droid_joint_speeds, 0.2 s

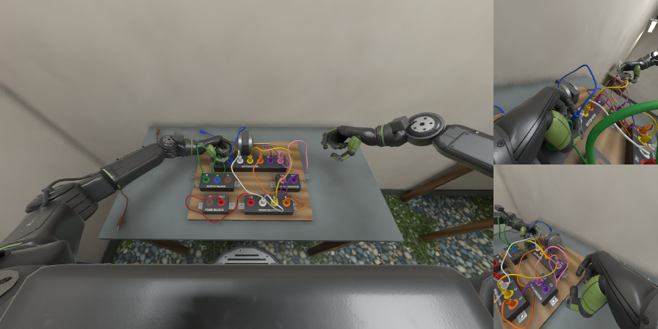R joints 80 79 -95 104 128 -41 -10, 429 -263 151, -25 54 -80, 91 40 -1, 12, tips 17 28 106, 17 66 108, 6 44 74, -10 41 66, -21 39 60. L joints 45 41 -66 79 139 -43 -25, 471 56 75, -42 -79 -46, -85 52 -12, 1, tips 18 -34 106, 18 -56 108, 6 -45 63, -10 -44 56, -23 -42 51. Torso joints 430. Base. Head 0 56. Camera 94 -1 587, 56 0 -83, 0 -100 0

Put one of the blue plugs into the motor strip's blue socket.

[0.00, 0.00, 0.00, 0.00, 0.00, 0.00, 0.00, 0.88, 0.000, 0.000, 0.000, 0.000, 0.000, 0.000, 0.000, 0.000, 0.000, 0.000, 0.000, 0.000, 0.000, 0.000, 0.000, -0.02, -0.03, -0.01, -0.06, -0.01, -0.02, 0.00, 1.00, 0.000, 0.000, 0.000, 0.000, 0.000, 0.000, 0.000, 0.000, 0.000, 0.000, 0.000, 0.000, 0.000, 0.000, 0.000, 0.000, 0.000, 0.000, 0.00, 0.00, 0.00]
